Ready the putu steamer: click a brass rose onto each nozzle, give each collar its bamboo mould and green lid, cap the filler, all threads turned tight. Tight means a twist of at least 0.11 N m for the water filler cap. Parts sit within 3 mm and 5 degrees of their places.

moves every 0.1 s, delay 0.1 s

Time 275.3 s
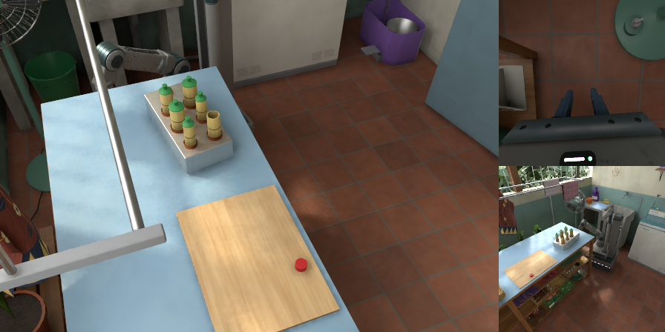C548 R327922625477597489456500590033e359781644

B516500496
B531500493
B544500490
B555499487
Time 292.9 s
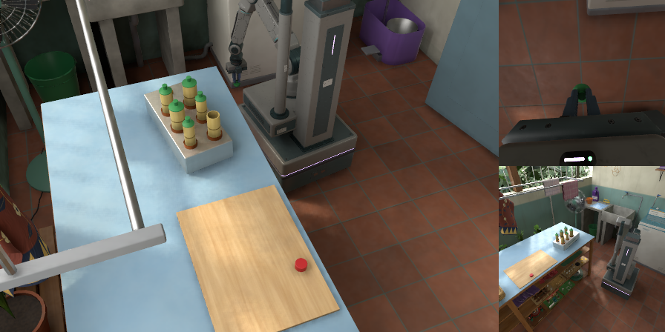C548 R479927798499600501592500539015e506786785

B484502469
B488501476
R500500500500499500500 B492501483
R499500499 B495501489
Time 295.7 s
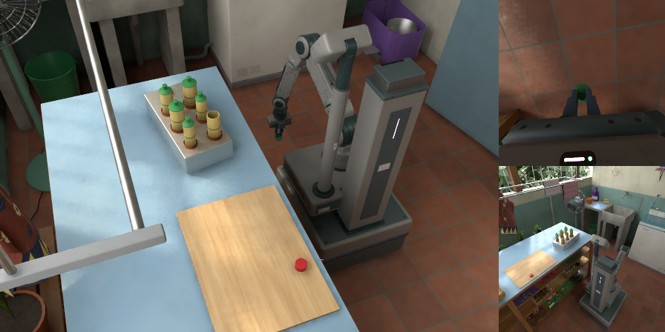C548 R535927685500600501596500529015e560786670

B463499498
B471499498
B480499497
B488499497
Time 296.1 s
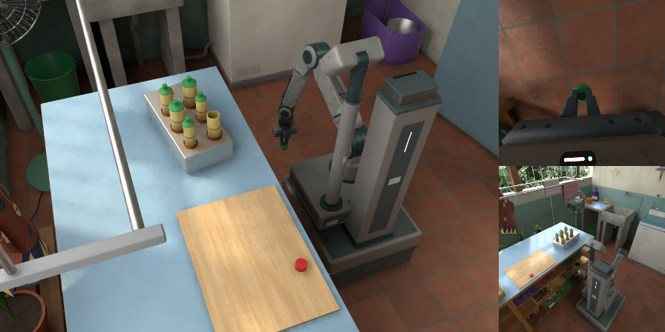C548 R541927671500600501596500529015e566786655

hold
hold
hold
hold
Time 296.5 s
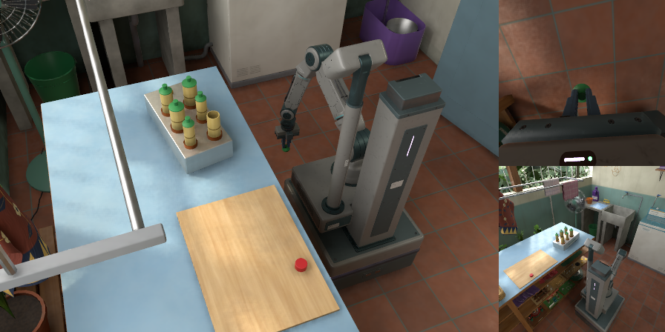C548 R543927668500600501596500528015e568786653

B500500500
R500499500
R500496500e500496500
R500492500e500493500
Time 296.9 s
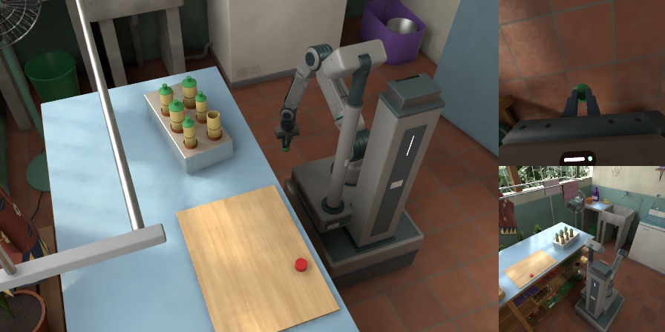C548 R543927669500600501596500528015e568786653

R500489500e500489500
R500487500e500487500
R500483500e500483500
R500479500e500480500
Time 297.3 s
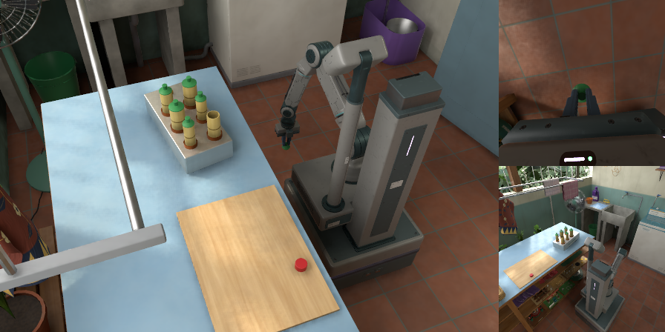C548 R543923669500600501596500528015e568782653

R500476500e501477500
R500474500e502475499
R500475500e502476499
R500477500e501477500
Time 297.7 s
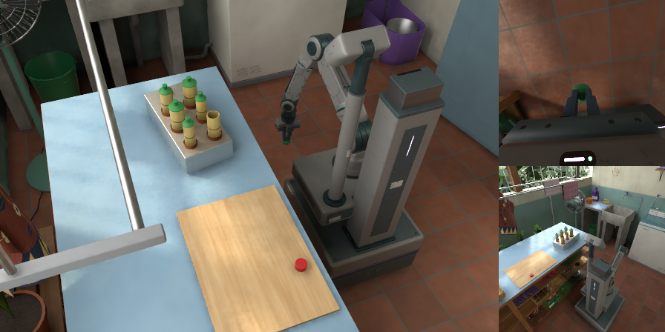C548 R543913669500600501596500528015e568772653

R500478500e500478500
R500478500e500478500
R500478500e500478500
R500478500e500478500
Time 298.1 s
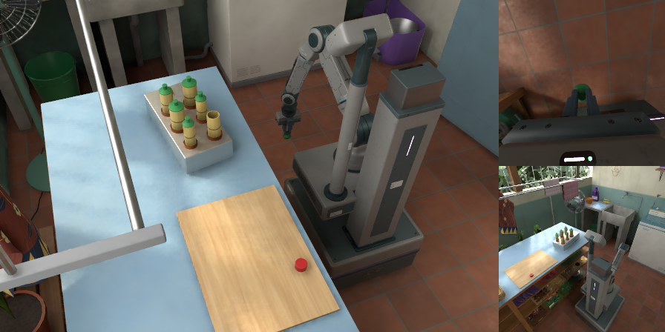C548 R543904669500600501596500528015e569763653

R500479500e500479500
R500480500e500480500
R500480500e500480500
R500480500e499480500
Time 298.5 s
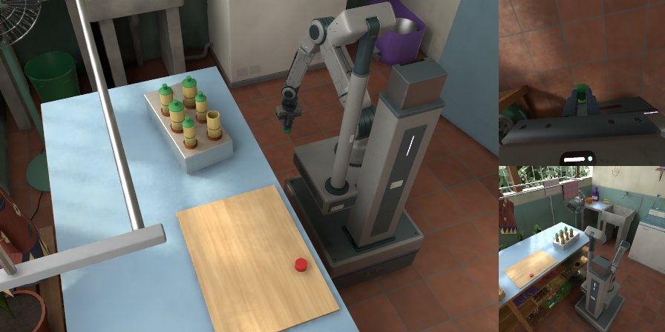C548 R543895669500600501596500528015e569754653

R500478500e500479500
R500478500e500478500
R500479500e500479500
R500480500e500480500
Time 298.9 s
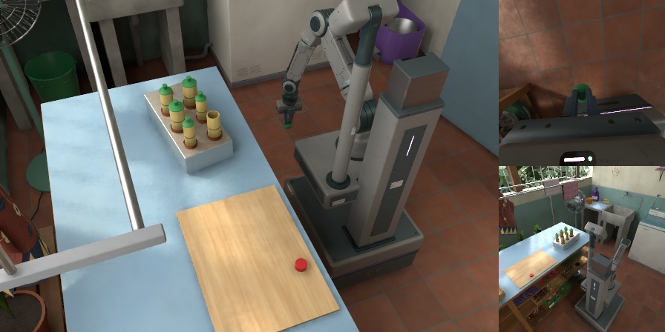C548 R543886669500600501596500528015e569745653

R500481500e500481501
R500479500e500479500
R500480500e499480500
R500479500e500479500
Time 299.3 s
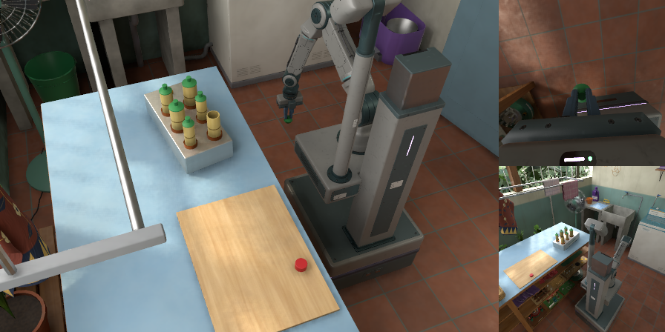C548 R543878669500600501596500528015e569737653

R500480500e500479501
R501477500e500477500
R500476500e500476500
R500475500e501476500
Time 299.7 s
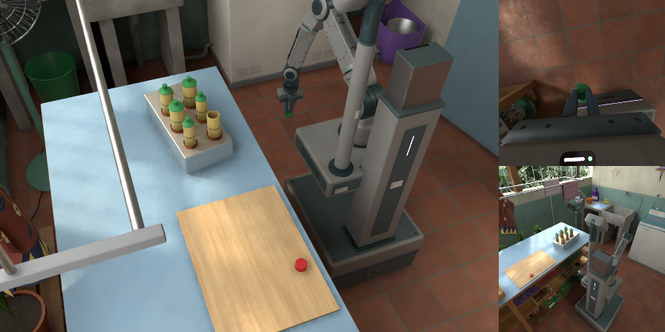C548 R543869669500600501596500528015e569728653

R500478500e500478500
R500480500e499479500
R500479499e500479500
R500479500e500479500
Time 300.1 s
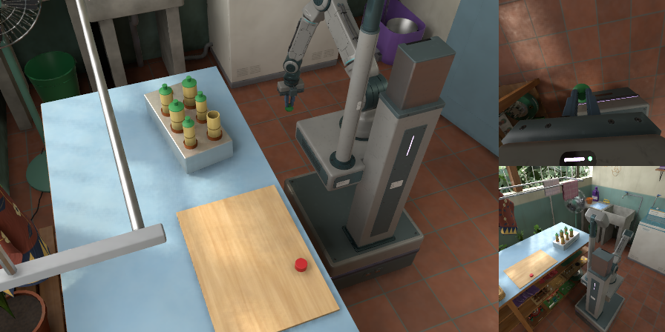C548 R543860669500600501596500528015e569719653

R500478500e500479500
R500478500e500478500
R500477500e501477500
R500478500e500478500
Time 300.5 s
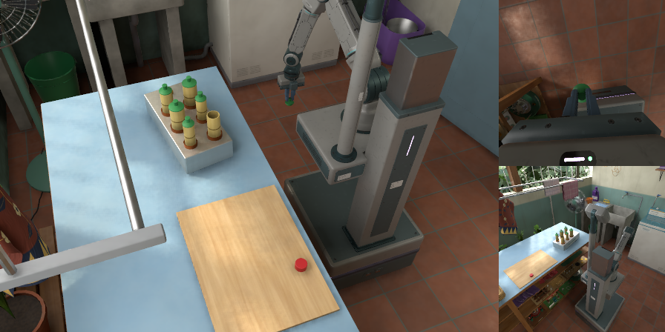C548 R543851668500600501596500528015e569710653

R500478500e500478500
R500479500e500478500
R500479500e500479500
R500479500e500479500
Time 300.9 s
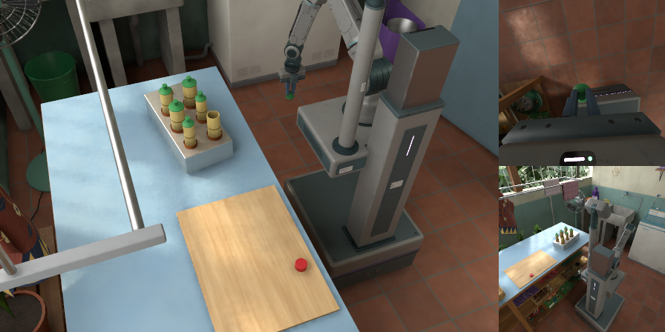C548 R543842668500600501596500528015e569701653

R500479500e500479500
R500479500e500479500
R500481500e499480500
R500483500e498482501
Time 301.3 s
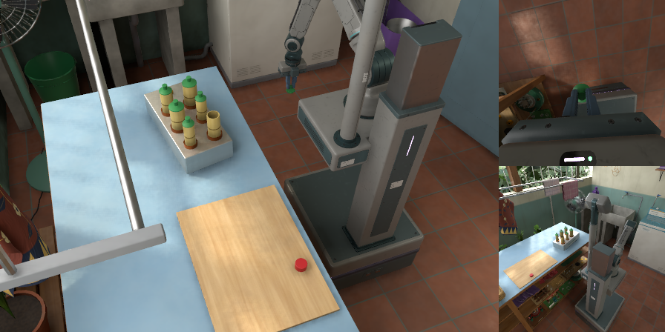C548 R543834668500600501596500528015e569693653

R501487500e497485502
R501490500e498489501
R500494500e499493500
hold
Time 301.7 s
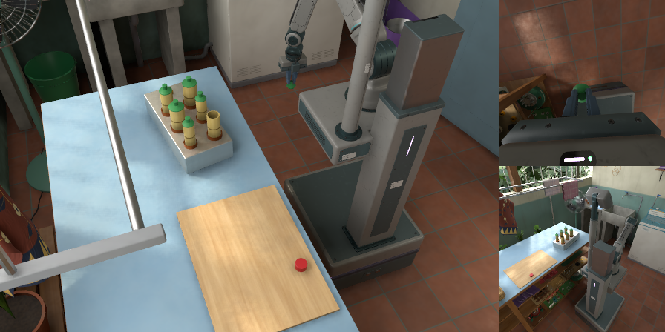C548 R543828668500600501596500528015e568687653

R500498500
hold
hold
R501487502
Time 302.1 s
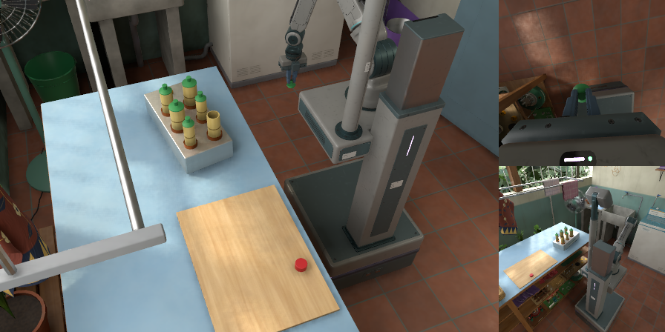C548 R543827668500600501596500528015e568686653

R503474505501500500500
R505459508502499501500
R506451509502499501500
R506445510502499501500
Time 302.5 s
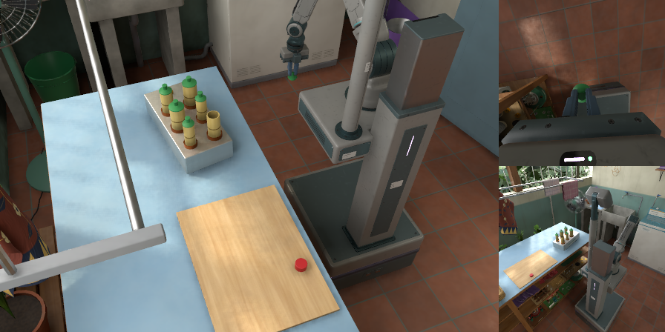C548 R544815671499600503596500529015e573679651

R506444509502499501500
R506445510503499501500
R506445510503499501500
R506445510502499501500e529474473
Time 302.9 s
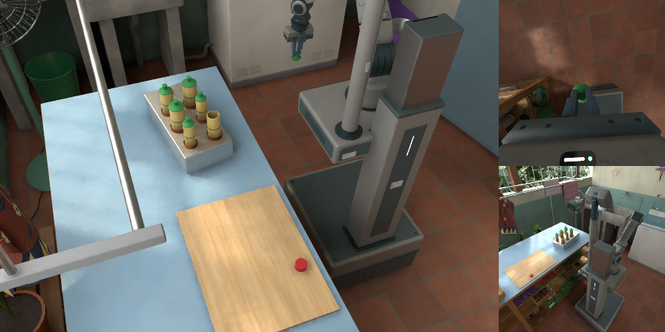C548 R547793675498600507595500530015e587664641

R506445510502499500500e527476473
R507446510502499500500
R506446510503499501500
R506446510503499501500
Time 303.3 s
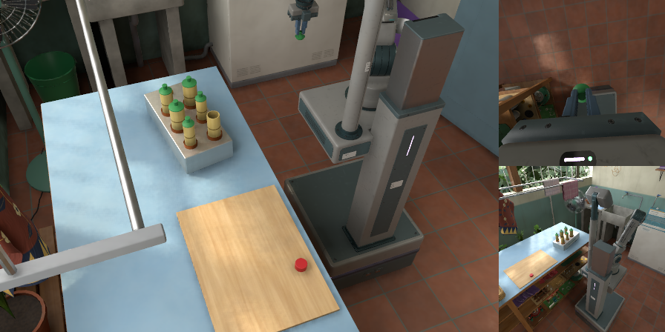C548 R549770679497599511595500531015e597654630

R506445510502499501500
R505445510502498501500
R506445510502499501500
R506446510503499501500
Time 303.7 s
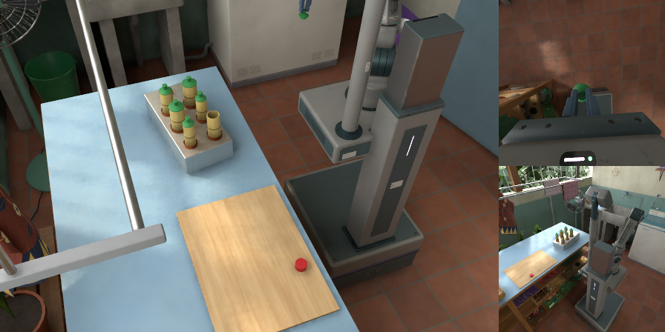C548 R552748682495599514594500533014e602647616

R506446510503499501500
R506446511502499501500
R506447510502499501500
R505455509502499501500
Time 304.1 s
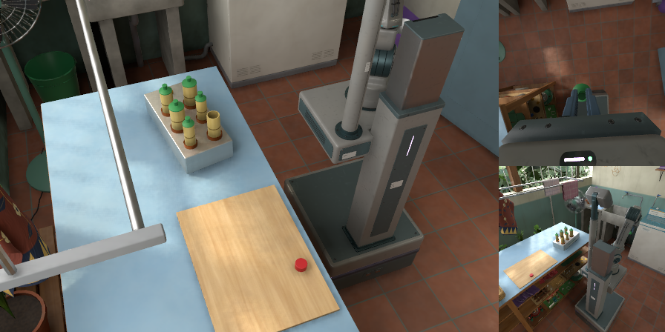C548 R554725687493598517594500534015e603643606

R504466506
R503482504501500500500
R501494502
hold
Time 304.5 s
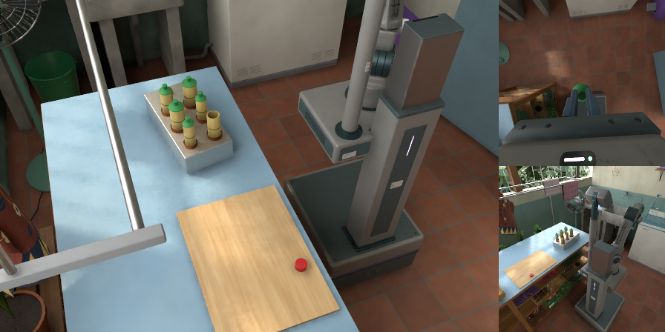C548 R556713689493598519594500535015e602642602

hold
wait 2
B500500503
B501500510
B501500519
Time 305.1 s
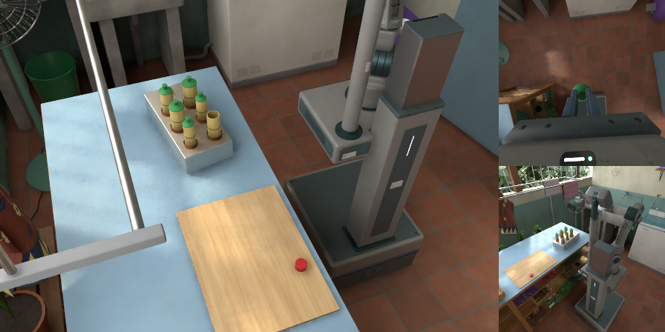C548 R555713689493598520594500535015e602642602

B502500527
B502500534
B503500540
R499500500 B503500547
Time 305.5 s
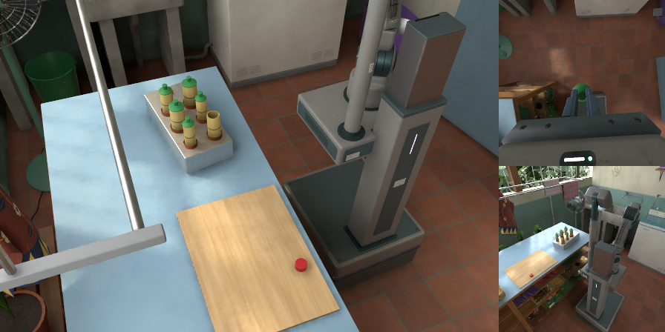C548 R545713685491598519591500542015e600642602

B504500553
B504500559
B504500564
R500500499500499500500 B505500569
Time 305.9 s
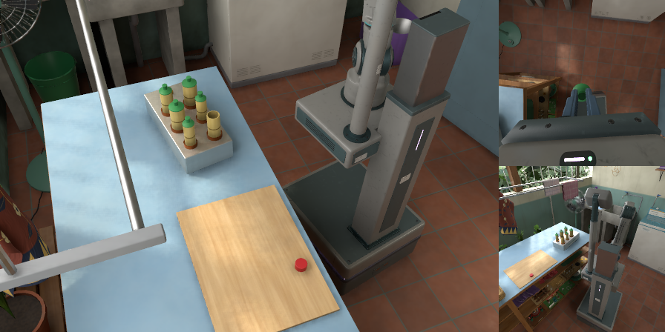C548 R527713675488598517583500556015e594642602

B505500574
B506500579
B506500583
B506500586
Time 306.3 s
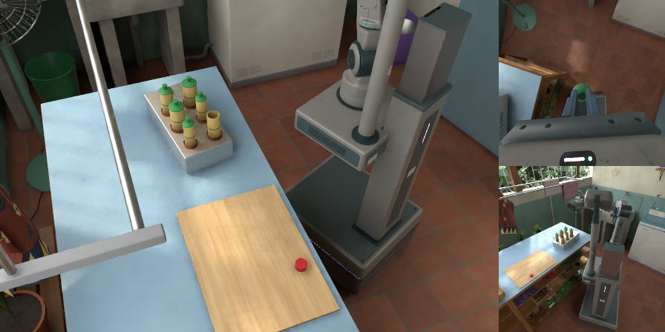C548 R505713657485598514569500572015e586642600

R499500500 B506501588
B506501590
B506501591
B506501592
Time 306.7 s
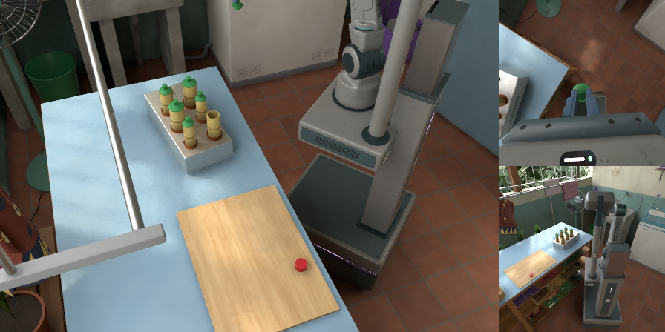C548 R484714631482598510549500587015e577642595

B507501592
B507501591
B506501588
B506501586
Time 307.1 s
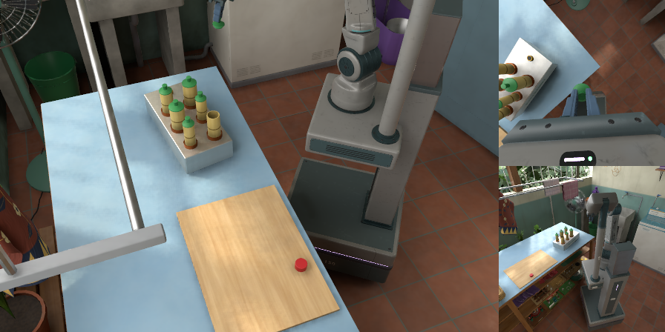C548 R470714599480598505525500597015e569642589

B506501584
B506501581
B505501576
B504501571
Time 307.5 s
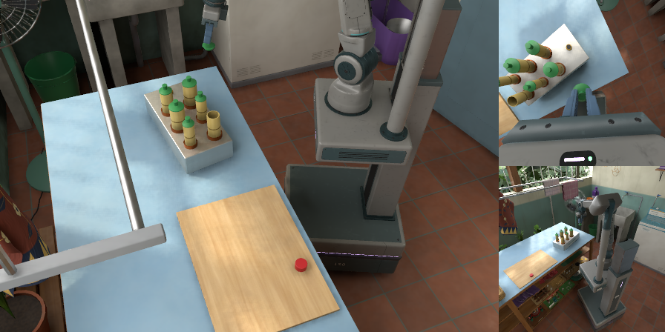C548 R465714568479598500502500600015e564642581

B504501566
B504500561
R500500501 B504500555
B503500548
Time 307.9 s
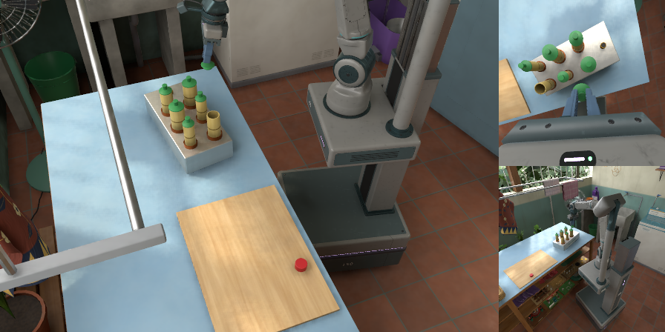C548 R467714543479598497483500599015e561642573

B503500542
B503500535
B502500529
R500499501 B501500521
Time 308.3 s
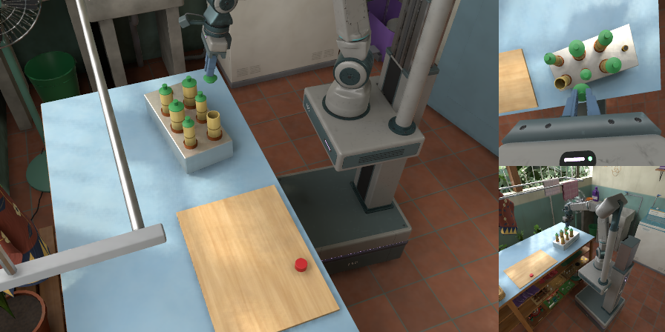C548 R469714528480598494472500596015e560642569

R500499501 B501500513
R500500501500501500500 B501500506
R499501501
hold
